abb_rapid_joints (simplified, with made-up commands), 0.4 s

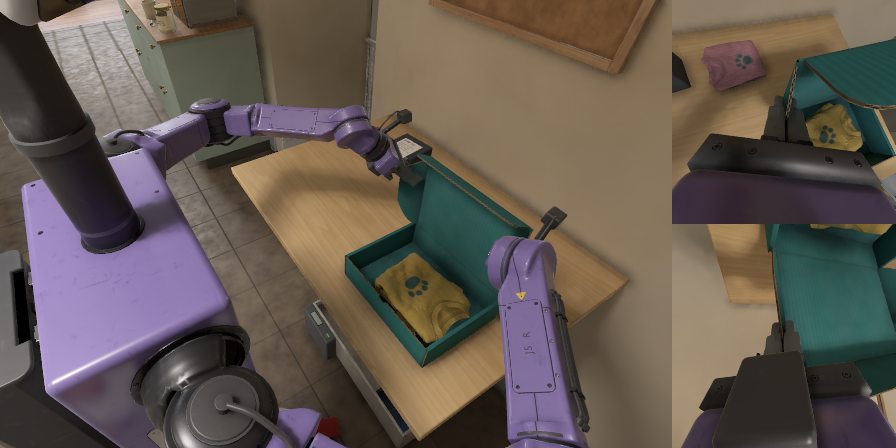R joints 77 60 103 106 48 60 12, 632 -210 236, 67 28 -69, -40 92 -1, 7. L joints 74 42 107 101 35 68 16, 642 93 236, 65 -32 -69, -45 -89 -1, 7. Torso joints 840. Base. Camera 97 -404 795, 39 59 -71, 83 -55 0
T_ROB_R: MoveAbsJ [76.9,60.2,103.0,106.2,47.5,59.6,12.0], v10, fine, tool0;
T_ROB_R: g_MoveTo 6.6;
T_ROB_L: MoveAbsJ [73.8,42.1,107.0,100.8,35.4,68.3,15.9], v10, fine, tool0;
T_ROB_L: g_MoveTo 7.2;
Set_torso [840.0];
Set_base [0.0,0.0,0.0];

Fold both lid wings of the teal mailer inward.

T_ROB_R: MoveAbsJ [77.9,55.9,101.8,109.1,29.4,72.4,30.8], v50, fine, tool0;
T_ROB_R: g_MoveTo 4.6;
T_ROB_L: MoveAbsJ [75.9,37.0,104.2,101.6,20.0,80.9,31.9], v60, fine, tool0;
Set_torso [838.4];
